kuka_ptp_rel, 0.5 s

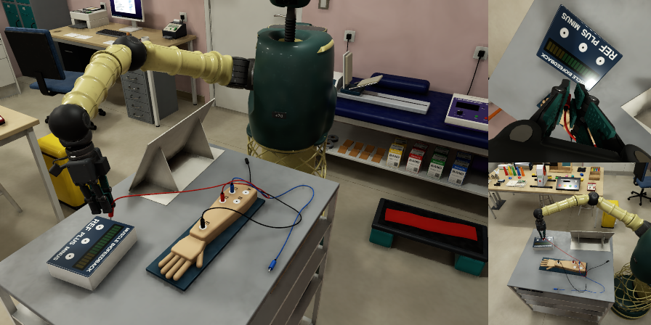R joints 117 31 55 58 -52 -81 -86, 964 -309 189, 4 16 -99, -97 -23 -7, 11. Torso joints 580. Base. Camera 1581 256 800, -81 -24 -54, -28 96 -1

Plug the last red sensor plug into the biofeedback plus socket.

PTP_REL {A1 -8.04, A2 2.16, A3 4.07, A4 -12.38, A5 7.08, A6 -3.42, A7 -12.65}
GRIP(0.0)
